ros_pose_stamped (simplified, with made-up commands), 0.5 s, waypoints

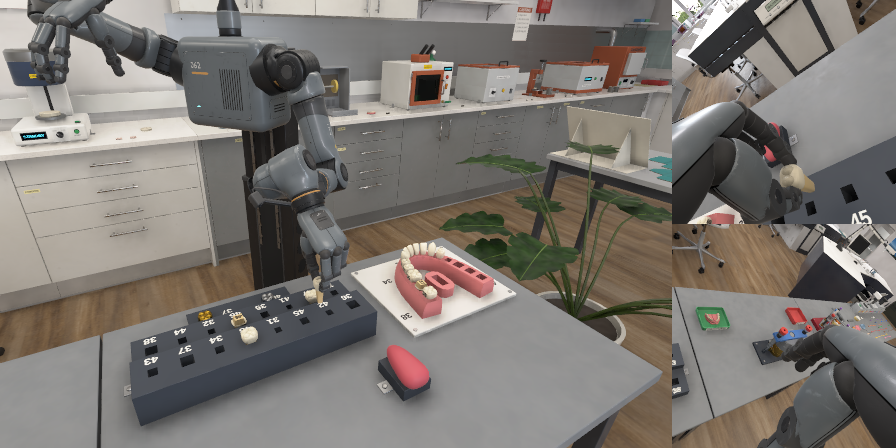R 536 66 512, 0 0 -100, 100 0 0, 96, tips 17 -13 122, 29 106 123, 6 107 125, -18 107 121. L 470 492 153, -1 0 -100, -45 -89 0, 8, tips 16 -28 123, 25 -61 124, 6 -44 67, -13 -40 59. Base. Camera 1012 770 571, -82 -37 -44, -42 91 1
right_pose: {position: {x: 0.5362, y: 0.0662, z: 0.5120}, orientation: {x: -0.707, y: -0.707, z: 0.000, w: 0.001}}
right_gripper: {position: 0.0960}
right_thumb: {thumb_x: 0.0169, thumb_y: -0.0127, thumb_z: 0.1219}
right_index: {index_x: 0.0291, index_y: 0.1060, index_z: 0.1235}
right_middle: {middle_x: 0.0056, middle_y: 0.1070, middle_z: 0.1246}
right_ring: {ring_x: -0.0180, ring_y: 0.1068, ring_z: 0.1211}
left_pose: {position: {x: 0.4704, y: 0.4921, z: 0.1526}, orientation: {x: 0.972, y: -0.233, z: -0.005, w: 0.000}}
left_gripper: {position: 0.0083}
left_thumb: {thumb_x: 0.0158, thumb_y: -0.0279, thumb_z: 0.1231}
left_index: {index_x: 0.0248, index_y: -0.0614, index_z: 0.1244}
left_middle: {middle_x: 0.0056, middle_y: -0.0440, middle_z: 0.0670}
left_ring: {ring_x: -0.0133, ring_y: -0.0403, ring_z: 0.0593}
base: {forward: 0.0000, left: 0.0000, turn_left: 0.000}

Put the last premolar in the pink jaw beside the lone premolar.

right_pose: {position: {x: 0.5353, y: 0.0672, z: 0.5125}, orientation: {x: -0.707, y: -0.707, z: 0.000, w: 0.000}}
left_pose: {position: {x: 0.3962, y: 0.5697, z: 0.1583}, orientation: {x: 0.914, y: -0.406, z: -0.004, w: 0.001}}
left_gripper: {position: 0.0000}
left_thumb: {thumb_x: 0.0176, thumb_y: -0.0370, thumb_z: 0.1204}
left_index: {index_x: 0.0239, index_y: -0.0531, index_z: 0.1217}
left_middle: {middle_x: 0.0056, middle_y: -0.0451, middle_z: 0.0633}
left_ring: {ring_x: -0.0132, ring_y: -0.0412, ring_z: 0.0574}
base: {forward: 0.0001, left: 0.0000, turn_left: 0.000}
